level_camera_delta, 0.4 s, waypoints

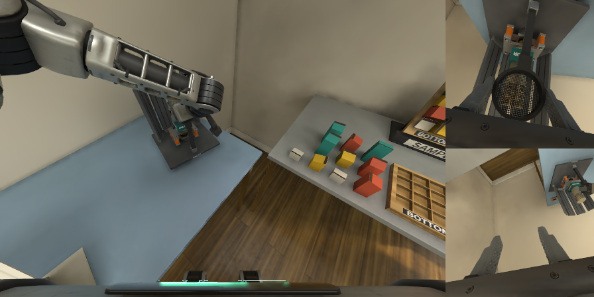R 407 4 420, -46 71 53, -76 -1 -64, 59. L -123 312 417, -44 66 60, -81 -1 -59, 79. Base. Head 0 50. Camera 537, 0 77 64, 100 0 0

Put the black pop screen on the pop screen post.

R500500500 L498502501499500500515 B500500500
